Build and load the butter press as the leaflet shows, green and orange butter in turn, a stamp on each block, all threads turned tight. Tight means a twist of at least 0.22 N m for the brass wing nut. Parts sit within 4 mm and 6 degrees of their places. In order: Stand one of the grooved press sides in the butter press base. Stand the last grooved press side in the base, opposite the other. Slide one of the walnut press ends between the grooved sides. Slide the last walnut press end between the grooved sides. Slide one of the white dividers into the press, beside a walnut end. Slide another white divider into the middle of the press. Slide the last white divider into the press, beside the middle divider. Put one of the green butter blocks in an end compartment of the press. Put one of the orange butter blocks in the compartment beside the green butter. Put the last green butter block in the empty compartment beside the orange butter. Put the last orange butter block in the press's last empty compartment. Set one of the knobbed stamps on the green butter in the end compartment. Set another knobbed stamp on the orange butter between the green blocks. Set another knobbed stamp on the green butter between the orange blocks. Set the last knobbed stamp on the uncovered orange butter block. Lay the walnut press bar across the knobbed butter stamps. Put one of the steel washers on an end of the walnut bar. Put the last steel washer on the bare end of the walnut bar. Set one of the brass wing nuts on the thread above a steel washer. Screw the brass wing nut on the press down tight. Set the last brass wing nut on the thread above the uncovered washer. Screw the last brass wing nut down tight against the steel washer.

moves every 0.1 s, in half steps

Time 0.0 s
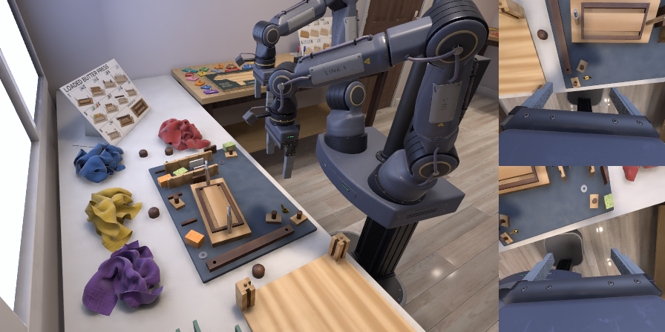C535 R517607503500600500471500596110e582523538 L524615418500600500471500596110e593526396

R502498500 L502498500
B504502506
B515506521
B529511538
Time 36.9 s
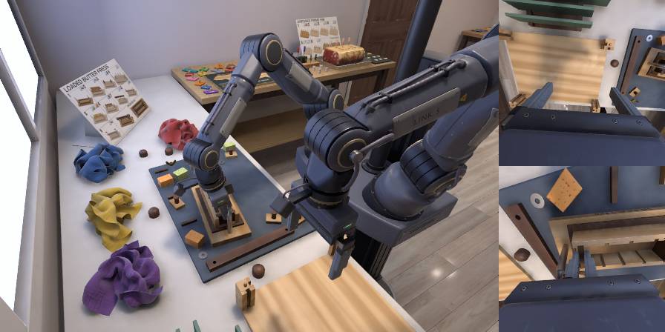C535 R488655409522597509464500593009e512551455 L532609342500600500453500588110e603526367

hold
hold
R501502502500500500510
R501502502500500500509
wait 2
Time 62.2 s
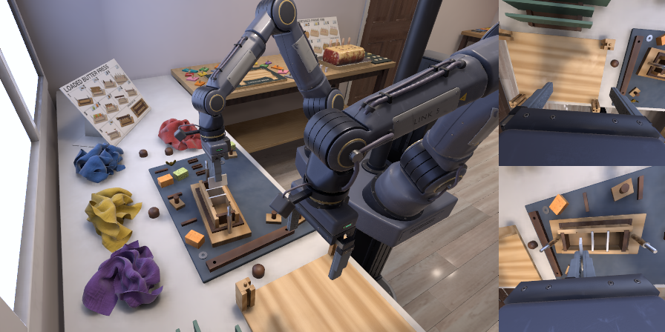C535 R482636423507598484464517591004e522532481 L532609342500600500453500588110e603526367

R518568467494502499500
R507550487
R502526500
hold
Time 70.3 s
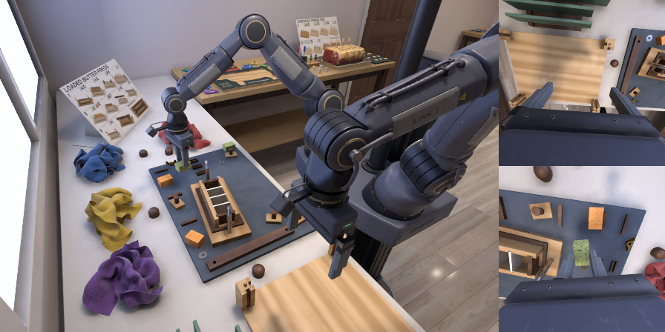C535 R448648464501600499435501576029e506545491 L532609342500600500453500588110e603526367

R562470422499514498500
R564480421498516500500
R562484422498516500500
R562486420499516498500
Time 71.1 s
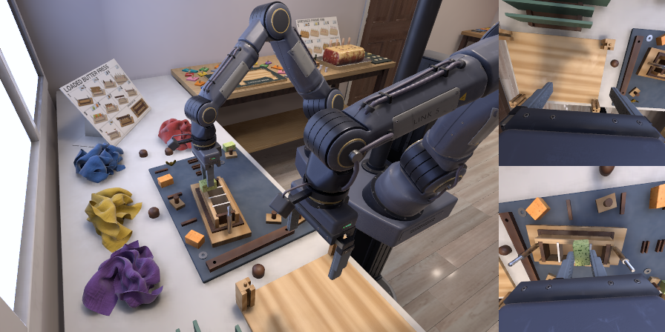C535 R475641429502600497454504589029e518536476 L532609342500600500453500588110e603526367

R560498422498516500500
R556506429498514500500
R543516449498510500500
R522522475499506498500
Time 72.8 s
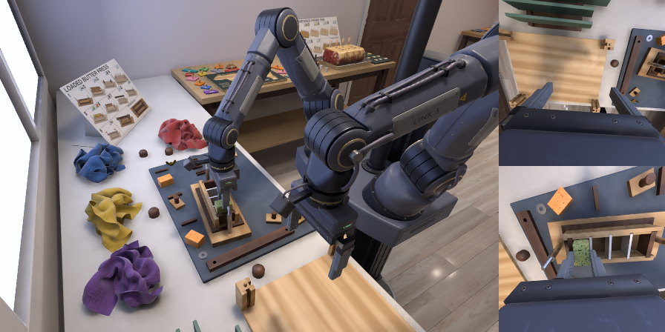C535 R486648414499600498464501593029e522538462 L532609342500600500453500588110e603526367

R502508500
R502508500
R501510502
R501510502
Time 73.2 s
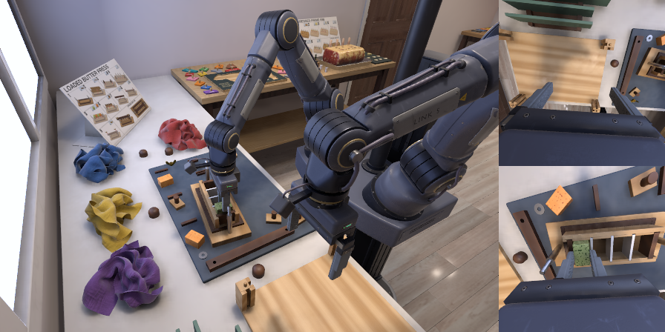C535 R486650414499600499464500593029e522538461 L532609342500600500453500588110e603526367

R501510502
R501508502
hold
hold
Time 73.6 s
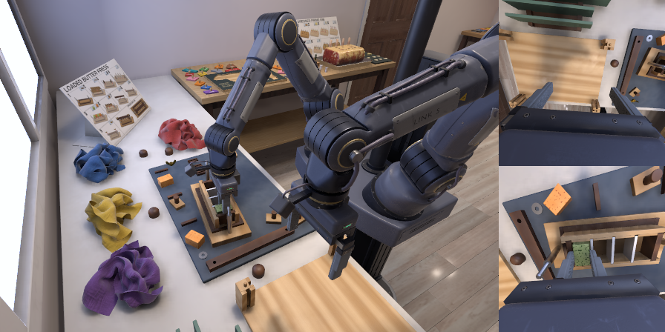C535 R486652414499600499464500593029e521539460 L532609342500600500453500588110e603526367

hold
R500498500500500500511
hold
hold
R501498502
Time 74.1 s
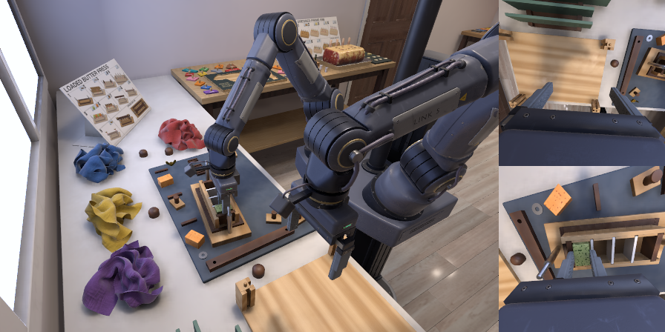C535 R486652414499600499464500593032e521539460 L532609342500600500453500588110e603526367

hold
hold
R501490502500498500500
R502474500500494500500
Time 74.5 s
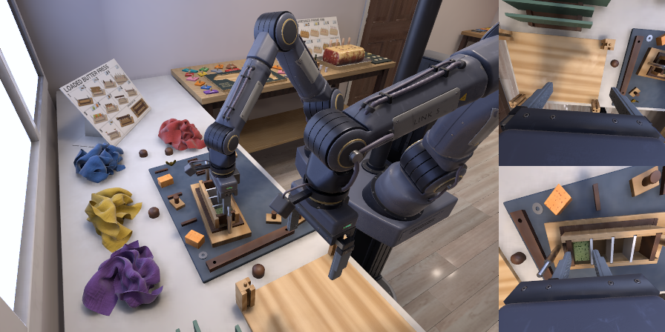C535 R486651414499600499463500593040e521539460 L532609342500600500453500588110e603526367

R500452500500488500525
R497432497500478498500
R485430486500470498500
R469444474500468500500
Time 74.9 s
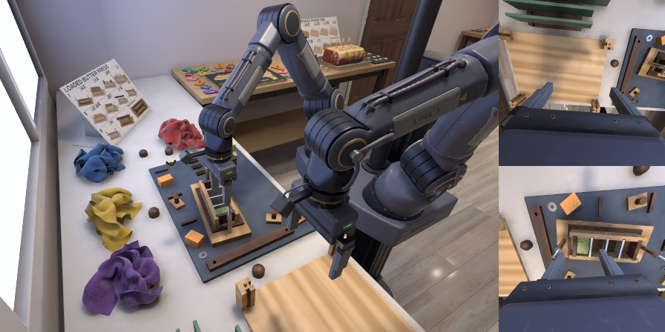C535 R483637412499600499447500585065e523536465 L532609342500600500453500588110e603526367

R457478463500466500500
R451518455500466500500
R451548454500468500500
R454558458500468500500
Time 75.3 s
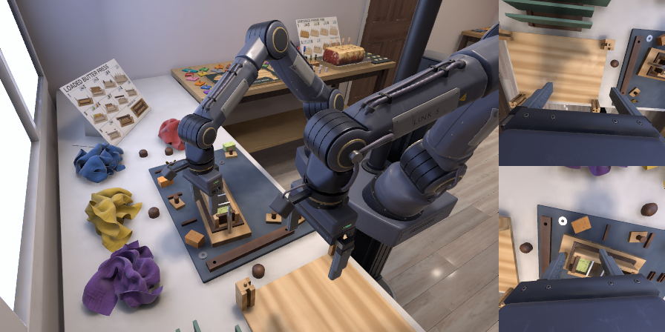C535 R473642402500600500427500569065e516544459 L532609342500600500453500588110e603526367

R459566464500468500500
R466572469500468500500
R480562481500474502500
R489546493500482502500
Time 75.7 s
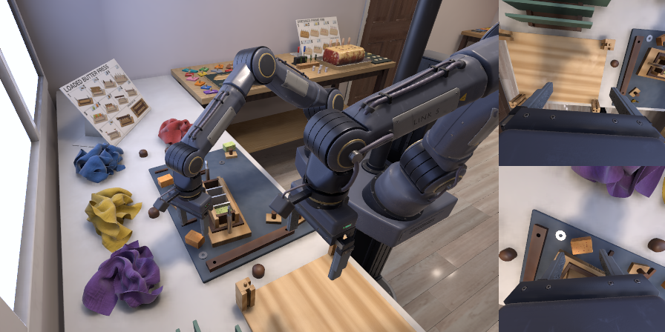C535 R466656396500600500414500551065e508558451 L532609342500600500453500588110e603526367

R499526498500488502500
hold
hold
hold
hold
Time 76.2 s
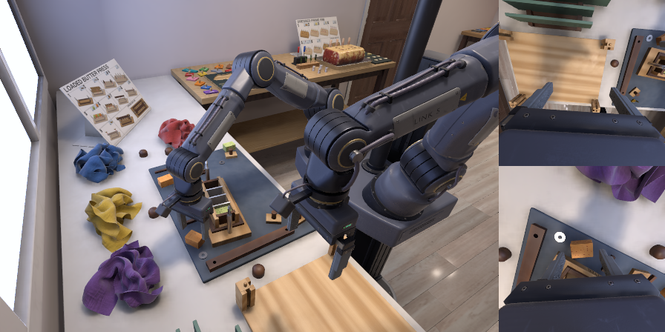C535 R466659396500600500412499548065e507560450 L532609342500600500453500588110e603526367

R500510502498502500500
R500520500
R502522500
R502518500500500500476
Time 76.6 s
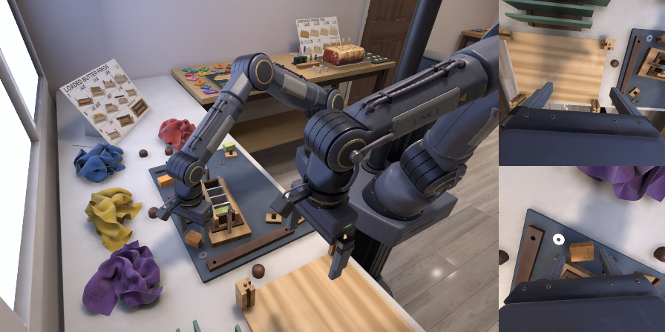C535 R466662396500600500413500549065e506562450 L532609342500600500453500588110e603526367

R501510502
hold
hold
hold
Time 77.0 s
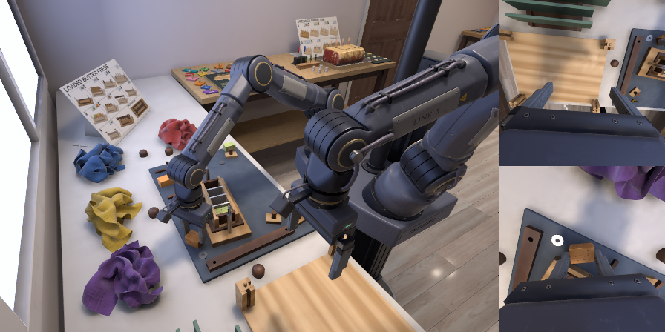C535 R466664396500600500413500549046e506563449 L532609342500600500453500588110e603526367

hold
R502496500
R502482500500494500500
R501462502500486500500
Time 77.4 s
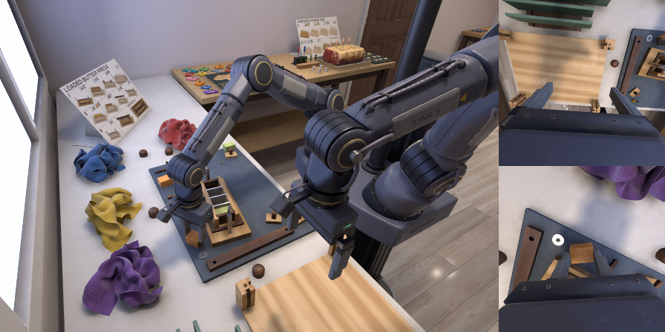C535 R466662396500600500412500547044e506563450 L532609342500600500453500588110e603526367

R505438512498472501500
R513424524498458501500
R523424540496452499500
R532436557496450499500
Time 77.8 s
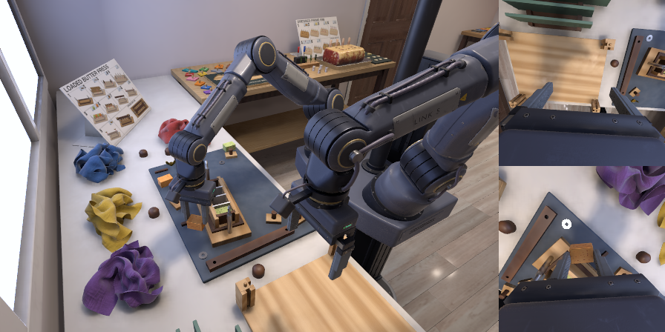C535 R469648400500600498402500521044e509552459 L532609342500600500453500588110e603526367

R539456571498450500500
R546474577498450500500
R547490581498450500500
R544502574496454499500
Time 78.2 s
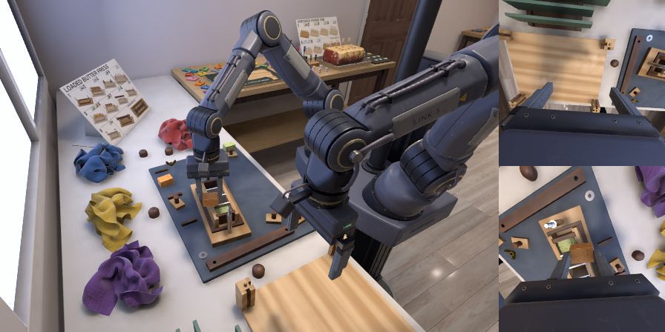C535 R478641417501600496402500482044e513541476 L532609342500600500453500588110e603526367

R531514551499466498500
R516522526500476498500
R506516508500488500500
hold
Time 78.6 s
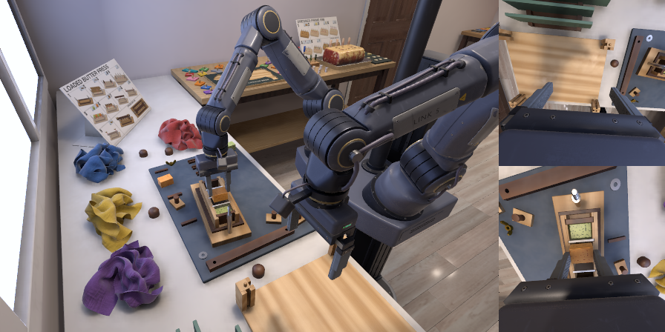C535 R482645423502600495407500464044e512540481 L532609342500600500453500588110e603526367

hold
R501498502
hold
R501502502
R501508502502500500500
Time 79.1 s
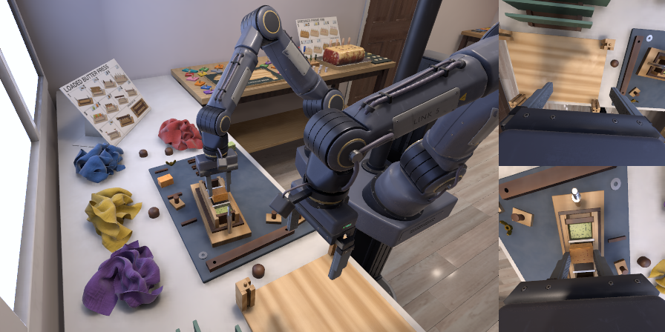C535 R482645424502600495407500464044e512540481 L532609342500600500453500588110e603526367

R501510502
R502508500502500500500
R501504502501500502500
R502504500505500503500
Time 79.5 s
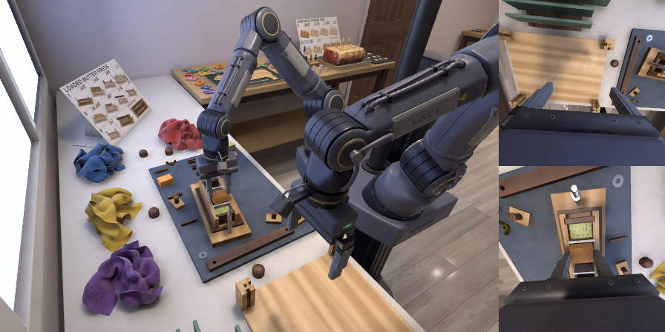C535 R482647424501600497407500464044e512541480 L532609342500600500453500588110e603526367

R502504500507500504500
R500508500505500503500
R500510502
R502510500
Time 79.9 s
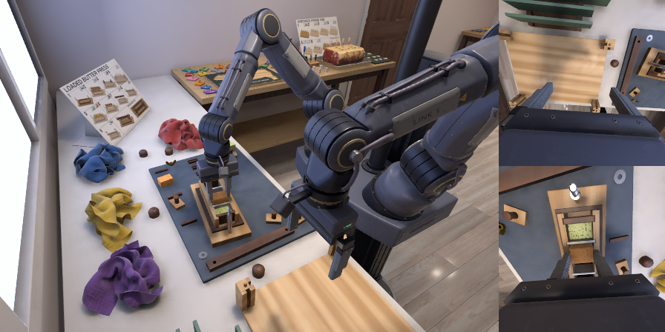C535 R482649424499600501407500464044e512541477 L532609342500600500453500588110e603526367

R502510500
R502510500
R501508502
R501506502
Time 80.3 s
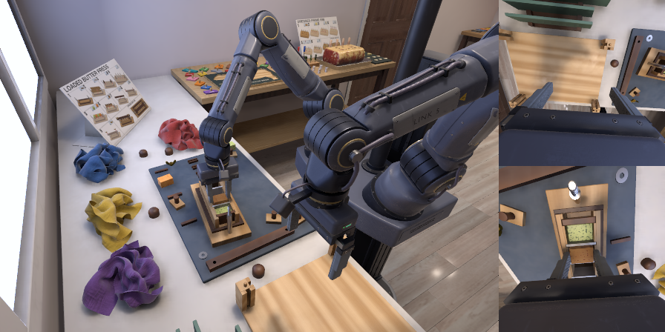C535 R482652424499600501407500464044e511542476 L532609342500600500453500588110e603526367

hold
R502500500
hold
hold
R501498502500500500511
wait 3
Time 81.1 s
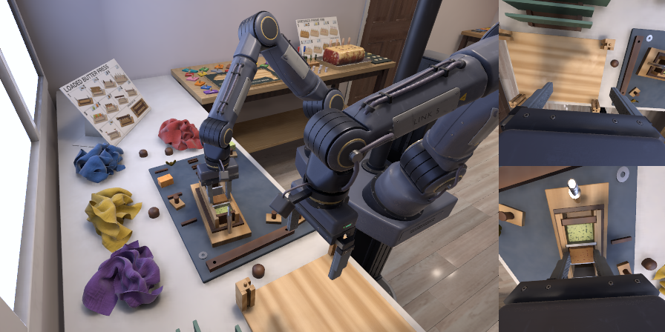C535 R482652424499600501407500464044e511542476 L532609342500600500453500588110e603526367

hold
hold
R502488500500502500500
R502466500500508500500
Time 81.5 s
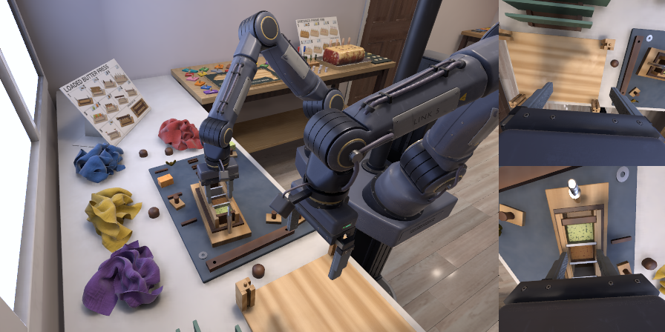C535 R482651424500600501407500465055e511542476 L532609342500600500453500588110e603526367

R502440511500518500495
R502416525500528500500
R502418552500536500500
R503442581500538500500
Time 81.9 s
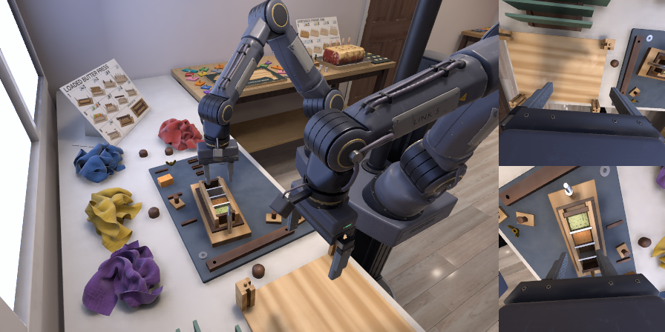C535 R482636430499600501401500484051e519534484 L532609342500600500453500588110e603526367

R503474599500536498500
R504502604500536498500
R503518608500538500500
R505524610500538500500
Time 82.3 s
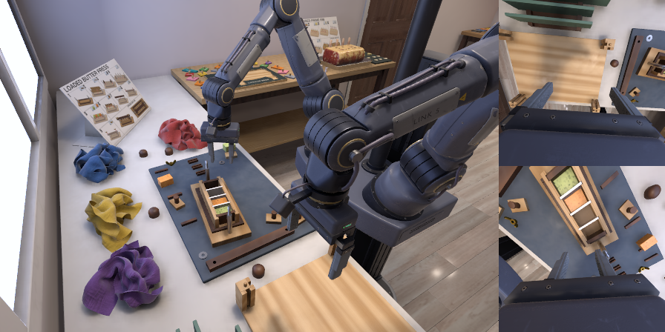C535 R483635452500600500401500512050e527529497 L532609342500600500453500588110e603526367

R505526608500538500500
R505526608500538500500
R503526608500538500500
R504526606500538500500
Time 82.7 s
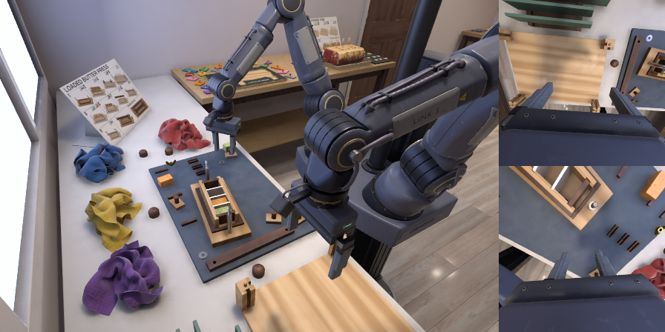C535 R483641476500600500409500541050e532528505 L532609342500600500453500588110e603526367

R504524606502538500500
R504524606502538500500
R506526606500538500500
R506528606500536500500
